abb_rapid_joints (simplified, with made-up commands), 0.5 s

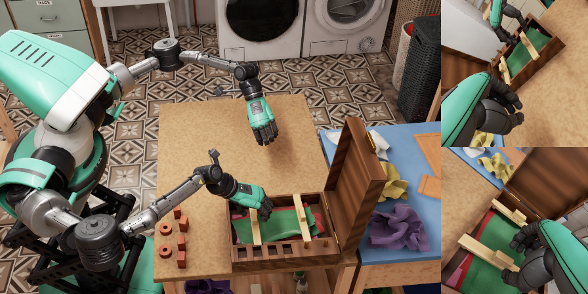R joints 119 33 -108 98 66 -55 62, 613 -43 99, 8 1 -100, 96 25 8, 36, tips 15 22 124, 21 73 125, 4 73 125, -13 73 122, -28 76 109. L joints 103 58 -82 89 110 -61 -51, 608 213 142, 25 2 -97, -29 96 -6, 4, tips 15 -38 125, 21 -56 125, 4 -56 125, -12 -57 121, -27 -59 109. Torso joints 177. Base. Camera 716 -871 1171, -16 70 -70, 98 18 -4
T_ROB_R: MoveAbsJ [119.0,33.4,-107.8,98.4,66.1,-55.2,61.9], v10, fine, tool0;
T_ROB_R: g_MoveTo 36.2;
T_ROB_R: Set_thumb [14.6,21.5,124.2];
T_ROB_R: Set_index [21.0,72.7,125.0];
T_ROB_R: Set_middle [4.0,72.8,125.0];
T_ROB_R: Set_ring [-12.8,73.1,121.8];
T_ROB_R: Set_little [-27.9,75.5,109.1];
T_ROB_L: MoveAbsJ [103.1,58.1,-81.7,88.6,110.0,-61.2,-50.8], v10, fine, tool0;
T_ROB_L: g_MoveTo 3.7;
T_ROB_L: Set_thumb [15.1,-37.7,124.5];
T_ROB_L: Set_index [20.9,-56.4,125.2];
T_ROB_L: Set_middle [4.0,-56.5,125.1];
T_ROB_L: Set_ring [-12.4,-56.8,121.5];
T_ROB_L: Set_little [-27.4,-59.1,109.2];
Set_torso [177.4];
Set_base [0.0,0.0,0.0];

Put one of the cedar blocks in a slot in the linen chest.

T_ROB_R: MoveAbsJ [125.0,45.7,-108.5,113.8,67.7,-60.4,63.8], v150, fine, tool0;
T_ROB_R: g_MoveTo 37.7;
T_ROB_R: Set_thumb [14.7,20.8,124.3];
T_ROB_R: Set_index [21.0,73.0,124.7];
T_ROB_R: Set_middle [4.1,73.4,124.8];
T_ROB_R: Set_ring [-12.7,73.5,121.8];
T_ROB_R: Set_little [-27.9,76.1,109.1];
T_ROB_L: MoveAbsJ [103.4,58.2,-81.5,88.8,110.0,-61.4,-50.5], v10, fine, tool0;
T_ROB_L: g_MoveTo 3.9;
T_ROB_L: Set_thumb [15.2,-37.4,124.6];
T_ROB_L: Set_index [21.2,-56.7,125.0];
T_ROB_L: Set_middle [4.0,-56.7,125.2];
T_ROB_L: Set_ring [-12.5,-56.8,121.5];
T_ROB_L: Set_little [-27.3,-59.5,109.1];
Set_torso [175.5];
Set_base [0.0,-0.1,0.0];
